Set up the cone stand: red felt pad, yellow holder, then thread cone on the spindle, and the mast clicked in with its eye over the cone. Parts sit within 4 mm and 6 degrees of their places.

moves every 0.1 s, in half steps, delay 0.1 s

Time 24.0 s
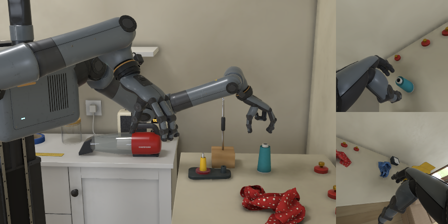C514 R487570497499600500579500439096t517487622i529606623m506607625r482607621e404531450 L587615636500600500401500486058t517491624i527416625m506416624r487459567e478590637

L513534502502492499500
L502522499499496498500
hold
hold
hold
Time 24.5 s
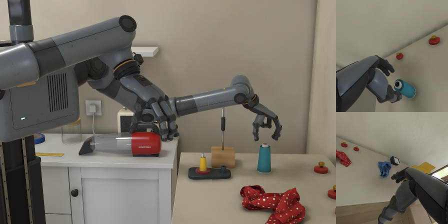C514 R487570497499600500579500439096t517487622i529606624m506607625r482607621e404531450 L590620636500600500402500480058t517491624i527416625m506416624r487459567e479590635

hold
L497520499t500494500i500505500m500505501
L497538499
L497548499t500499500i500501500m500501500
L499548498t500495500i500502500m500501500
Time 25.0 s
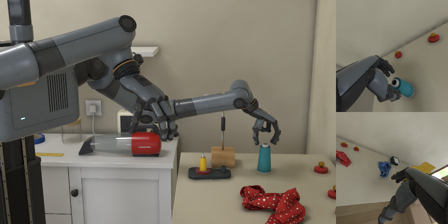C514 R487570497499600500579500439096t517487622i529606623m506607625r482607621e404531450 L589626636500600499402500480049t517486624i527420625m506420625r487459567e478592635

L500542500t500499500m500501500
L499532498502500499500t500496500m500503500
L497518499t500501500m500501500
L498504501
hold
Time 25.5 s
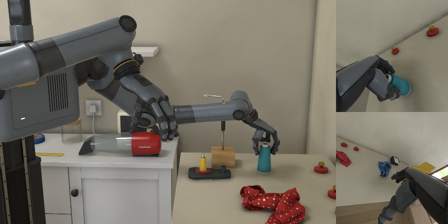C514 R487570497499600500579501439096t517487622i529606623m506607625r482607621e404531450 L589634636500600500402500480046t517484624i526422625m506422625r487459567e477594633

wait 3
Lt500495500i499506500m500506500
Lt500489500i499511500m500511500
Lt500497500i500501500m500502500
L500500500t500493499i500502499m500502499r500500498
Lt501487497i500504499m500504498r500500497
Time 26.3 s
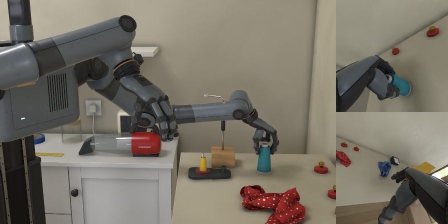C514 R487570497499600500579500439096t517487622i529606623m506607625r482607621e404531450 L589634636500600500402500480038t517481624i526426625m506426625r487459566e477594633

Lt501484497i499507499m500507498
Lt501484497i499509499m500509498r500500497
Lm500510497r500500497
Lt501490498i499506499m500508498
Lm500507498r500500497
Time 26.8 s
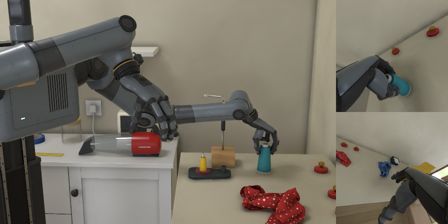C514 R487570497499600500579500439096t517487622i529606624m506607625r482607621e404531450 L589634636500600500402500480034t516478623i526428625m506427624r487459562e477594633

hold
L500490500500504500500r500499497
L500472500500510500500
L494448500500520500500
L480428498498528501500r500499498
L463424495498532501500t502487497i500506499
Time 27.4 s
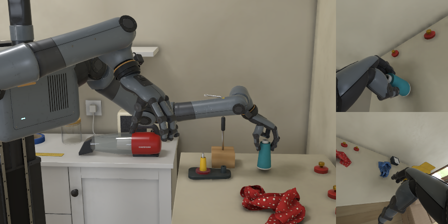C514 R488570497499600500579501439096t517487622i529606624m506607625r482607621e404531450 L589627636500600500400500491034t516479623i526428625m506427624r487458558e476592638

L441432492500536500500t502485497i499507499m500508498r500499499
L425448489500536500500t502483496i499508498m500509497
L416458487499536503500
L412466488499536503500
L410472489498536501500m500508498
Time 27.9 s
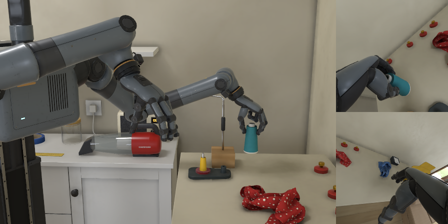C514 R487570497499600500579501439096t517487622i529606624m506607625r482607621e404531450 L573612633501600500402501520034t517478623i526428624m506428624r486457556e466592647

L408478488498536501500
L408482488499536503500
L406486488499536503500
L406492488499536503500
L410500487499534503500
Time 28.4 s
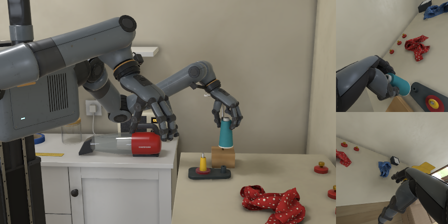C514 R487570497499600500579501439096t517487622i529606624m506607625r482607621e404531450 L545605630501600500416501554034t517478623i526428624m506428624r486457556e446596654

L421506490499530503500
L441512492499524503500
L463518495499518503500
L482516497498510501500
hold
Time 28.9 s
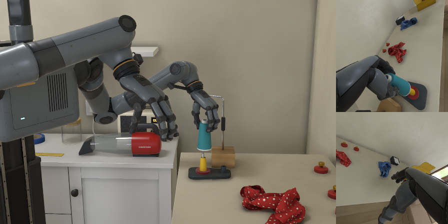C514 R487570497499600500579501439096t517487622i529606624m506607625r482607621e404531450 L529608628500600500431500572034t517478623i526428624m506427624r486457556e435597655

hold
L500500500501500502500
hold
hold
L500514500
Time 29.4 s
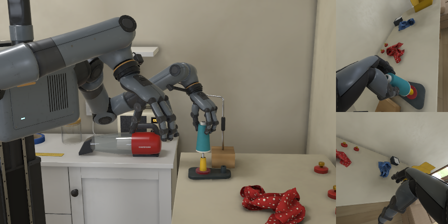C514 R487570497499600500579500439096t517487622i529606623m506607625r482607621e404531450 L529608628500600500431500572034t517478623i526428624m506427624r486457556e436597655

L500528500
L500544500
L500556500
L497560499
L497556499
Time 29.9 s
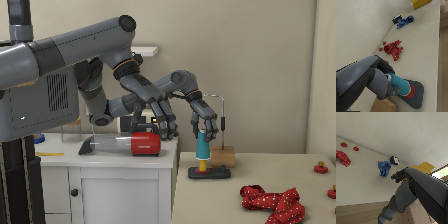C514 R487570497499600500579500439096t517487622i529606624m506607625r482607621e404531450 L529619628500600500431500572034t517478623i526428624m506427624r486457556e432600652

L499544498
L500530500
L500514500
hold
hold
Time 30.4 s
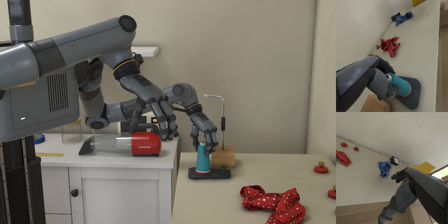C514 R487570497499600500579500439096t517487622i529606624m506607625r482607621e404531450 L529628628500600500431500572034t517478623i526428624m506428624r486457556e430601651

L500502500
Lt502488498i500506499m500507498
Lt501496500i500502500m500502500
L500500500t500501500i500499500m500499500
Lt500501500i500499500
L500496500t500501500i500498500m500498500
L500476500t500502500i500498500m500497500
L504456499501500497500t500506500i501494500m500494500r500501502
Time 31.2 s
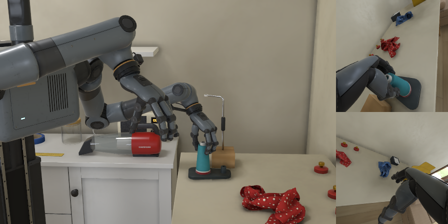C514 R487570497499600500579501439096t517487622i529606624m506607625r482607621e404531450 L529626628500600500431500572039t517481624i526426625m506425625r486457556e430601651

L520442485508500491500r500501505
L543438469516500484500r500502506
L560440458522498478500i500498500r500502506
L569446453526498475500r500501505
L571448454525500473500r500500504
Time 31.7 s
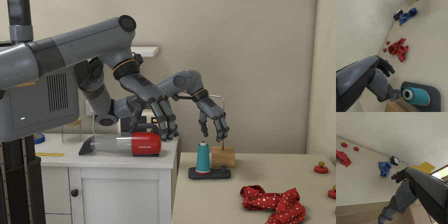C514 R487570497499600500579500439096t517487622i529606624m506607625r482607621e404531450 L542610619515598515431500572050t517486624i527420625m506420625r487460564e442598653

L572446458525500473500
L572440464525500473500
L566440477527500472500
L542452512527500472500
L510470549525500473500
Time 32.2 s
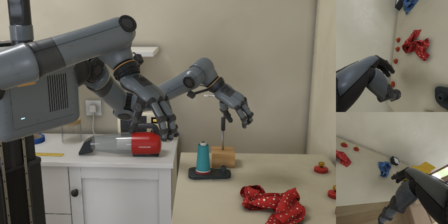C514 R488570497499600500579501439096t517487622i529606624m506607625r482607621e404531450 L560595614538584538431499572050t517486624i527420625m506420625r487460567e458591653

L475496573522500472500e425514520
L451520581524500471500
L442534580525500473500
L440538574526500475500
L444540567524500477500
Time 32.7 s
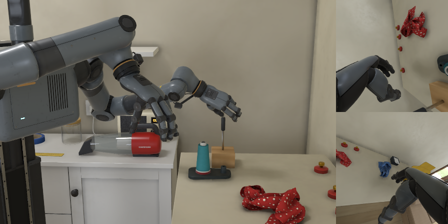C514 R487570498499600500579501439096t517487622i529606624m506607625r482607621e404531450 L549598635557561555431501572050t517486624i527420625m506420625r487460567e429595657

L449538558521498481500
L461530542516498484500
L475520527511500490500
L489510512
L497504503502500499500
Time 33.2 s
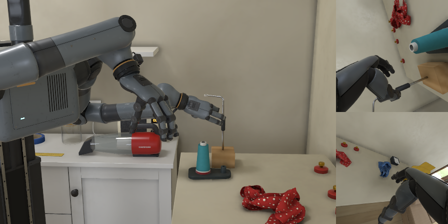C514 R487570497499600500579500439096t517487622i529606623m506607625r482607621e404531450 L540604645564546562430500572050t517486624i527420625m506420625r487460567e411597652

hold
hold
L500500500
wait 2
L515506514t500497500i500503500m500503500
L528514529t500491500i499508500m500509500
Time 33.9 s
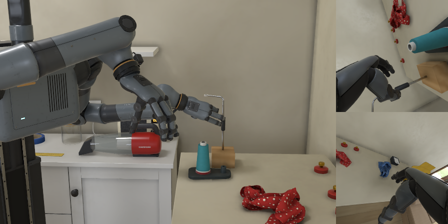C514 R487570497499600500579500439096t517487622i529606624m506607625r482607621e404531450 L541604646564546562430500572050t517486624i527420625m506420625r487460567e411597652

L537520536t500488500i499512500m500512500
L538522538499500498500t500498500i500501500m500501500
L531518532t501493499i500503500m500503499r500500499
L522514522t500498500i500504500m500504500r500500501
L510508511t500497500i500505500m500505500r500500501
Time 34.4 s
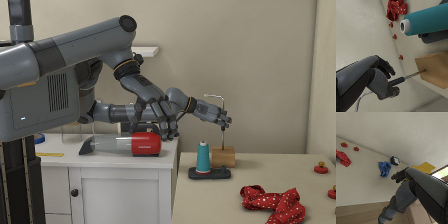C514 R487570497499600500579500439096t517487622i529606624m506607625r482607621e404531450 L550610655564545562430500572029t517475623i526430625m506430624r487460566e418596655

L503502503t500499500i500502500m500501500r500500501
Lt501491498i500504499m500504499r500500498
Lt500499500i500501500m500501500r500500499
Lt500495499i500504499m500504499r500500498
Lt499500501i500503500m500503500r500500501
Lt500498501i500504501m500504501
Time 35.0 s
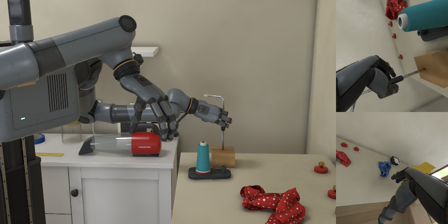C514 R487570497499600500579501439096t517487622i529606623m506607625r482607621e404531450 L551610656564545562430500572019t517470623i525435624m506435624r487460566e419596655

Lt500499501i500503501m500503501
Lt500496500i500504500m500504500
Lt500495500i499507500m500506500
Lt500497500i500502500
Lt500501500m500503500
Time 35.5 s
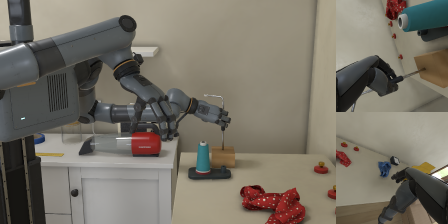C514 R487570497499600500579501439096t517487622i529606623m506607625r482607621e404531450 L551610656564545562430500572012t517469624i525440626m506441625r487460567e419596655

Lt501489497i499506498m500503498r500500499
Lt502480493i499511496m500507496r500500497
Lt503474490i499515495m500511494
Li499515494r500500497
Li499516494r500500497
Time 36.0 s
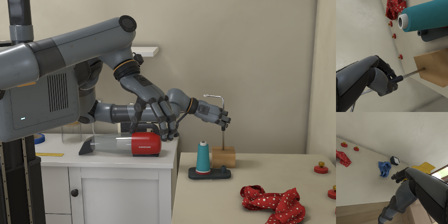C514 R487570497499600500579501439096t517487622i529606623m506607625r482607621e404531450 L551610656564545562430500572009t517466623i525440625m506442624r487460564e419596655

Lm500511494r500500497
Lr500500497
L498498501
L498482501500494500500m500511495r500499497
L500460500500488500500
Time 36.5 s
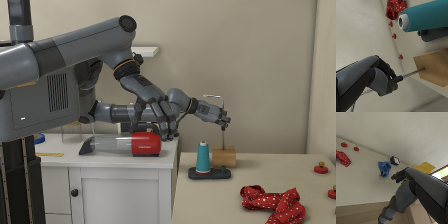C514 R487570497499600500579501439096t517487622i529606624m506607625r482607621e404531450 L551609656563545563429500570008t517466623i525440625m506442624r487459559e419597655

L501434497500484500500
L502412493500478500500r500499498
L500410473501476502500
L497420451499474503500
L496440428497474503500
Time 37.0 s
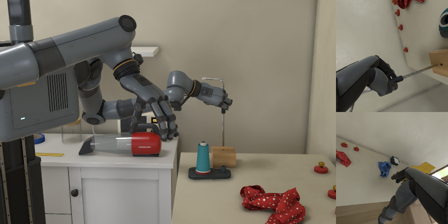C514 R487570498499600500579500439096t517487622i529606624m506607625r482607621e404531450 L550588651549547574416500555008t517466623i525440625m506442624r486458557e432598654

L496456415497474503500
L493474408498474501500
L493492408498474501500
L494518424499478503500
L495536447499480503500
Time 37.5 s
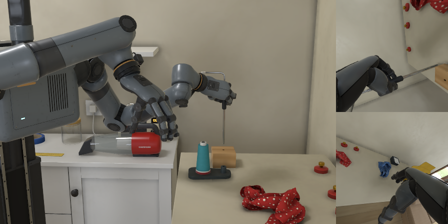C514 R487570497499600500579500439096t517487622i529606624m506607625r482607621e404531450 L548583630531549581407500536008t517466623i525440625m506442624r486458556e450602646

L498538473498486501500
L499530490498492501500
L499516498
hold
hold
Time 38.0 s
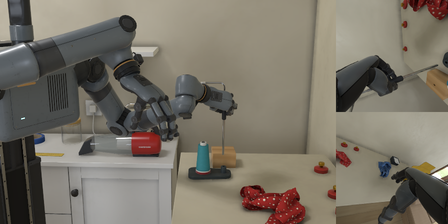C514 R487570498499600500579500439096t517487622i529606624m506607625r482607621e404531450 L548591624523550583404500527008t517466623i525440625m506442624r486458556e454604640

hold
L500500500
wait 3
L501506502t505466484i498521491m500516491
L501516504502502499500t506462480i498524489m500518490
L503520503t506461479m500519489
L503522503502502499500r500499500
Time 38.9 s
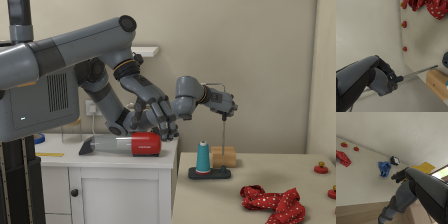C514 R487570497499600500579501439096t517487622i529606624m506607625r482607621e404531450 L548593625524550583404500528008t516465623i525440625m506442624r486458556e452604641

L501518504502502499500i498525489
L501514502
hold
L497502499
hold
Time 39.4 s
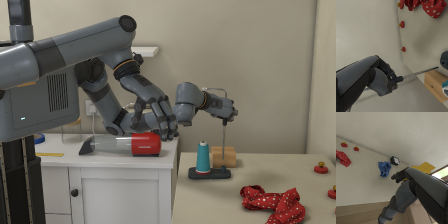C514 R487570497499600500579501439096t517487622i529606623m506607625r482607621e404531450 L549597625525549583404500529007t516465623i525440625m506442624r486457556e450605641

hold
hold
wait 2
L500498500497498499500
L500496500493498498500
L500496500493498498500
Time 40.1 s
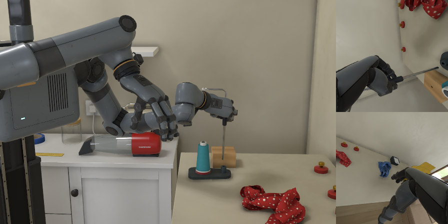C514 R487570497499600500579501439096t517487622i529606623m506607625r482607621e404531450 L548597625525550583404501528007t516465623i525440625m506442624r486457556e450605641

L500496500495498497500
hold
hold
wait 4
L498498501498500501500
hold
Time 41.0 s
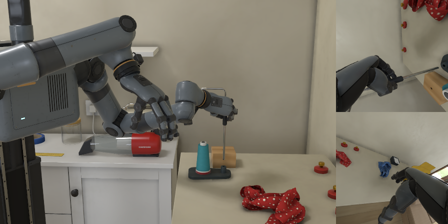C514 R487570497499600500579501439096t517487622i529606623m506607625r482607621e404531450 L548597625524553581404503527007t516465623i525440625m506442624r486457556e450605640

Lt508462480
hold
L500502500
L500510500
L500518500
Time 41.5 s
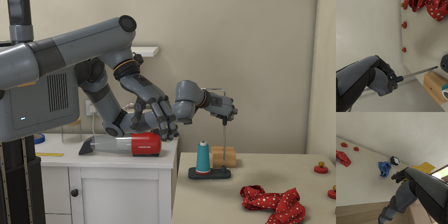C514 R487570497499600500579501439096t517487622i529606623m506607625r482607621e404531450 L548597625524553581404503527007t517465623i525440625m506443624r486457556e450605640

L500522500
L500520500
L498518501
L500516500
L499516498
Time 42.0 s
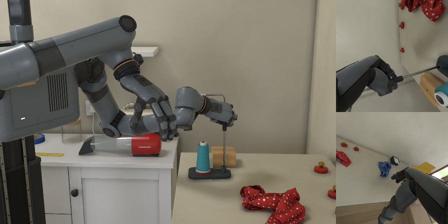C514 R487570497499600500579501439096t517487622i529606623m506607625r482607621e404531450 L548603625524553581404503527007t517465623i525440625m506443624r486457556e447606640

L499514498
L498514501500500500500
hold
hold
hold
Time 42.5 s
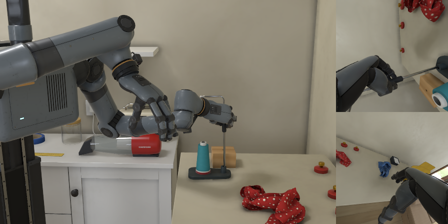C514 R487570497499600500579500439096t517487622i529606624m506607625r482607621e404531450 L548603625525552581404504527007t516465623i525440625m506443624r486457556e446606640

L503502501
L503490501
L503478503
L501468502
L497468499
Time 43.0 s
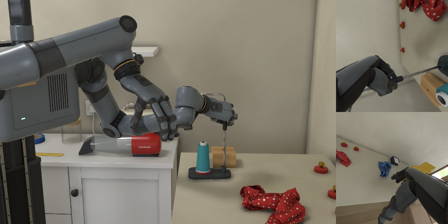C514 R488570497499600500579501439096t517487622i529606624m506607625r482607621e404531450 L549600626525553581404503527007t517465623i525440625m506443624r486457556e448606640

L497472499
L498484501
L500496500
hold
hold
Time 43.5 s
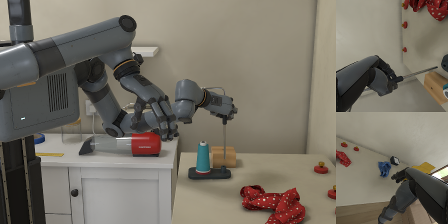C514 R487570497499600500579501439096t517487622i529606624m506607625r482607621e404531450 L548596625525553581404503527007t517465623i525440625m506443624r486457556e450606640

hold
Li498526488m500518490
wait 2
L500500500501500502500
L500502500501502504500
L500502500
L500502500501502502500
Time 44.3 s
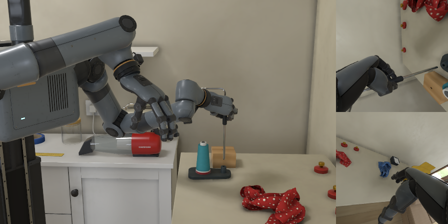C514 R487570497499600500579501439096t517487622i529606624m506607625r482607621e404531450 L548596625524553581404501528007t517465623i525440625m506443624r486457556e450606640

hold
hold
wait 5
L498510501
L498518501498502501500
L498522501
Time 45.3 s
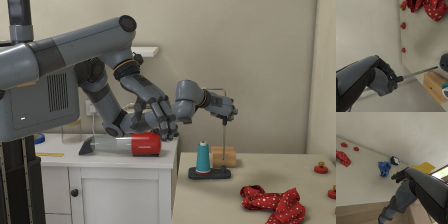C514 R487570497499600500579501439096t517487622i529606624m506607625r482607621e404531450 L548598625525553581404501529007t517465623i525440625m506443624r486457556e449606640

L498520501
L499518498
L501516497
L500514500e497498505
L498512501e496498508
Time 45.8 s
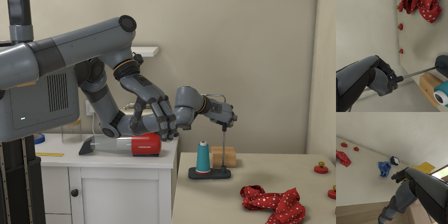C514 R487570497499600500579501439096t517487622i529606623m506607625r482607621e404531450 L548603625525554580404501529007t517465623i525440625m506443624r486457556e447606641

L498508501
hold
L500500500
hold
L500500500
L500508500500498500500
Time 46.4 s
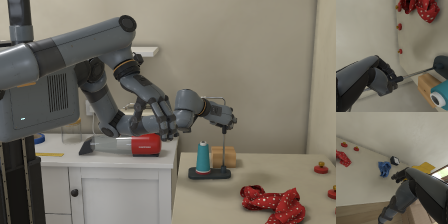C514 R487570497499600500579501439096t517487622i529606624m506607625r482607621e404531450 L548605625525554580404501529007t517465623i525440625m506443624r486457556e446606641

L500516500500496500500
L499518498
L499518498500498500500
L500520500500496500500
L500518500500496500500
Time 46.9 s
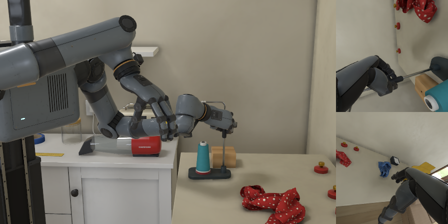C514 R487570497499600500579500439096t517487622i529606624m506607625r482607621e404531450 L548609625523553581404502526007t516465623i525440625m506443624r486457556e446607640

L500518500
hold
hold
hold
hold
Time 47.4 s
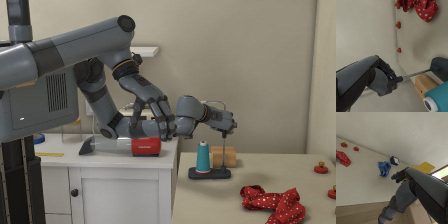C514 R487570497499600500579500439096t517487622i529606623m506607625r482607621e404531450 L548609625523553582403502526007t516465623i525441625m506443624r486457556e446607639

hold
L501520504499498504500
L501524504499496504500
L501528502499496503500
L501532502t507461479i498523489
L503534503497496505500
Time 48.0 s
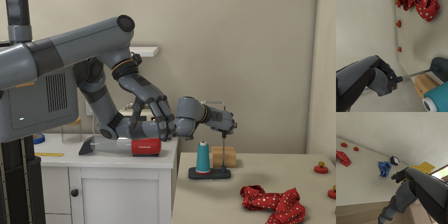C514 R486570497499600500579500439096t517487622i529606623m506607625r482607621e404531450 L548609625522552582403503524007t514465623i525441625m506443624r486457556e446608639

L504536505
hold
hold
hold
L502520506t505479492i499512496m500510495
L501508504t501500500i500501500m500501500
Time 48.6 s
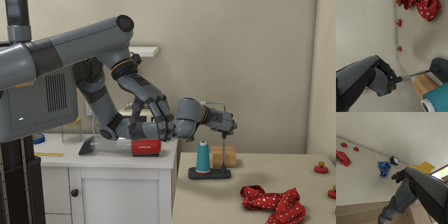C514 R486570497499600500579500439096t517487622i529606624m506607625r482607621e404531450 L548610625521553582403504522007t513465623i525440625m506442624r486457556e446608638

L503500503500500506500t500501500i500499500m500499500
L500494500t500501500i500499500m500499500
L497490490t500501499i500498499m500498499
L494484483t500501499i500498499m500498499
L493480471t501507500i501493500m500492499r500502504
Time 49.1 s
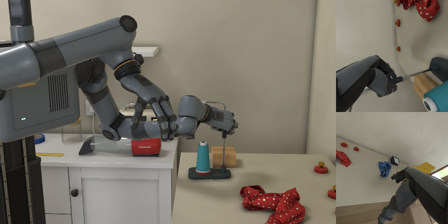C514 R488570498499600500579501439096t517487622i529606624m506607625r482607621e404531450 L548609625519554582402501522013t513468623i525438625m506439625r486457556e448608637

L492474461t502513501i501488500m500486499r500503506
L489470453t503516501i501485500m500482500r500502507
L487466447t502513501i501488500m500488501r500501506
L488466449r500500504
L490468455t501503500m500499500e531498478
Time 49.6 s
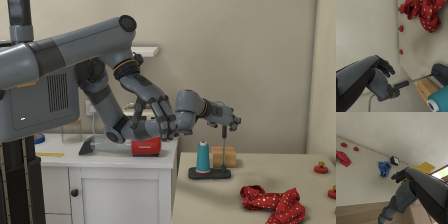C514 R487570497499600500579500439096t517487622i529606623m506607625r482607621e404531450 L546602614519554582402501522046t516484624i526422625m506421624r487460564e453609632

L490474461r500500501
L492480469r500500501
L495486477
L497490484
L498494492
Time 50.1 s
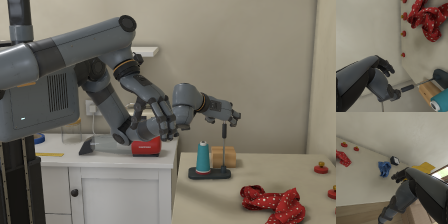C514 R487570497499600500579501439096t517487622i529606624m506607625r482607621e404531450 L543595603519554582402501522050t517486624i527420625m506420624r487460567e460609625

hold
hold
hold
hold
hold
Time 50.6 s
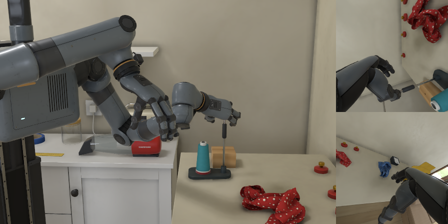C514 R487570497499600500579500439096t517487622i529606623m506607625r482607621e404531450 L543594603519554582402501522050t517486624i527420625m506420624r487460567e460609625

hold
hold
hold
hold
